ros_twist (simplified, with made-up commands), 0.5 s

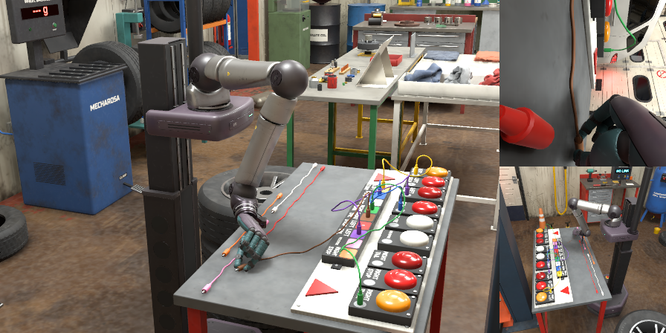R 313 -356 10, -16 -76 -63, 93 -32 15, 4, tips 9 33 125, 15 61 126, 6 44 74, -10 40 66, -21 39 59. Base. Camera 876 -1640 764, -37 87 -33, 92 38 -2

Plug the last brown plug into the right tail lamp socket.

twist: {linear: {x: 0.000, y: -0.001, z: 0.039}, angular: {x: 0.00, y: 0.00, z: 0.00}}
gripper: {position: 0.000}
thumb: {thumb_x: 0.004, thumb_y: 0.043, thumb_z: -0.018}
index: {index_x: 0.009, index_y: -0.043, index_z: -0.020}
middle: {middle_x: 0.000, middle_y: 0.000, middle_z: -0.005}
ring: {ring_x: 0.000, ring_y: 0.000, ring_z: -0.006}
little: {little_x: -0.001, little_y: 0.000, little_z: -0.004}
cmd_vel: {linear: {x: 0.000, y: 0.000}, angular: {z: 0.000}}
